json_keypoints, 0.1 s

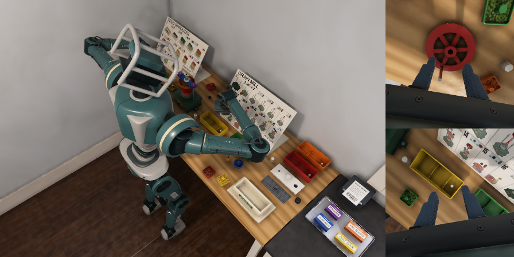R 422 -102 198, 22 27 -94, 78 -62 0, 41. L 330 554 95, 0 0 -100, 26 -97 0, 47. Base. Camera -333 -783 1371, 38 47 -79, 78 -63 0
{"right": {"points": [395.9, -134.7, 310.9, 397.9, -82.8, 198.4, 446.0, -121.0, 198.5]}, "left": {"points": [329.8, 553.7, 215.2, 338.9, 521.7, 95.1, 321.4, 586.7, 95.3]}, "base": [0.0, 0.0, 0.000]}

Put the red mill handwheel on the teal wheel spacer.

{"left": {"points": [330.3, 552.9, 195.7, 339.7, 521.1, 75.6, 322.2, 586.1, 75.9]}, "base": [0.0, -0.2, 0.000]}
